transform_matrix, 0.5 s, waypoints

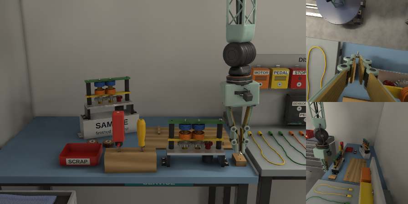R 555 35 67, -9 -1 -100, 49 87 -5, 9. Camera -236 840 563, 84 -47 -29, -49 -87 0
matrix: -0.869 0.487 -0.091 0.555 0.490 0.872 -0.012 0.035 0.073 -0.055 -0.996 0.067; gripper: 0.009

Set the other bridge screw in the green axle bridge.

matrix: -0.708 0.706 -0.020 0.622 0.666 0.659 -0.350 0.142 -0.234 -0.262 -0.936 0.166; gripper: 0.000
